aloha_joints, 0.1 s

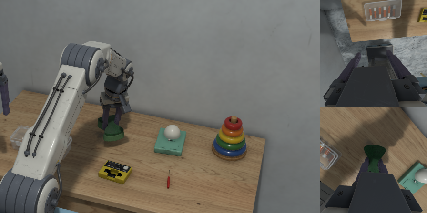R joints 2 54 72 13 46 -47, 857 -161 67, 14 16 -98, 60 -80 -4, 27. L joints -16 6 116 0 58 16, 602 91 241, 0 0 -100, 0 -100 0, 80. Torso joints 705. Camera -452 -626 1075, 81 19 -56, 26 -96 5
[-0.283, 0.102, 2.026, -0.001, 1.011, 0.281, 1.00, 0.027, 0.946, 1.260, 0.224, 0.807, -0.813, 0.33, 0.705]

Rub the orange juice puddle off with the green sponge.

[-0.283, 0.103, 2.026, -0.001, 1.011, 0.281, 1.00, 0.023, 0.993, 1.163, 0.177, 0.816, -0.583, 0.29, 0.705]
